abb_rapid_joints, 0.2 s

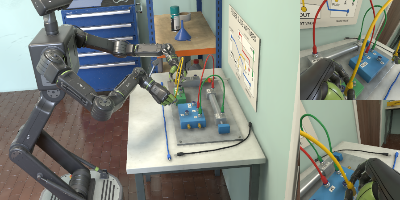R joints 54 32 -66 103 4 -95 144, 603 -181 936, 70 21 -69, 29 -96 1, 1, tips 18 35 106, 19 57 108, 6 45 63, -10 43 56, -22 42 51. L joints 61 20 -51 53 100 -59 1, 614 33 928, -35 -67 -66, -90 44 2, 1, tips 19 -35 106, 18 -57 108, 7 -45 63, -10 -43 56, -21 -42 51. Torso joints 425. Base. Camera 521 -1846 1802, -2 89 -46, 100 -1 -8
T_ROB_R: MoveAbsJ [54.2,32.4,-66.4,102.8,3.7,-95.5,143.7], vmax, fine, tool0;
T_ROB_R: g_MoveTo 0.6;
T_ROB_R: Set_thumb [18.4,35.4,105.8];
T_ROB_R: Set_index [18.7,57.4,107.9];
T_ROB_R: Set_middle [6.4,44.6,62.6];
T_ROB_R: Set_ring [-10.4,43.1,55.8];
T_ROB_R: Set_little [-22.0,41.8,50.7];
T_ROB_L: MoveAbsJ [60.6,20.1,-50.7,53.3,99.6,-59.1,0.8], vmax, fine, tool0;
T_ROB_L: g_MoveTo 1.0;
T_ROB_L: Set_thumb [18.8,-35.1,105.8];
T_ROB_L: Set_index [18.5,-57.2,107.9];
T_ROB_L: Set_middle [6.6,-45.0,62.6];
T_ROB_L: Set_ring [-9.8,-43.1,55.7];
T_ROB_L: Set_little [-21.5,-41.7,50.7];
Set_torso [425.1];
Set_base [0.0,0.0,0.0];

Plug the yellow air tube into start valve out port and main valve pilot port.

T_ROB_R: MoveAbsJ [54.1,32.7,-66.4,103.5,3.7,-95.8,143.8], vmax, fine, tool0;
T_ROB_R: g_MoveTo 0.0;
T_ROB_R: Set_thumb [18.7,51.4,96.9];
T_ROB_R: Set_index [22.4,39.3,94.9];
T_ROB_R: Set_middle [6.4,44.6,62.5];
T_ROB_R: Set_ring [-10.8,42.6,55.6];
T_ROB_R: Set_little [-21.5,41.8,50.6];
T_ROB_L: MoveAbsJ [60.4,20.6,-50.8,54.5,99.4,-58.9,1.4], vmax, fine, tool0;
T_ROB_L: g_MoveTo 0.0;
T_ROB_L: Set_thumb [19.1,-52.2,96.6];
T_ROB_L: Set_index [22.5,-39.9,96.1];
T_ROB_L: Set_middle [6.6,-44.2,63.3];
T_ROB_L: Set_ring [-10.0,-43.4,56.3];
T_ROB_L: Set_little [-21.1,-41.7,50.7];
Set_base [32.5,26.2,-0.3];
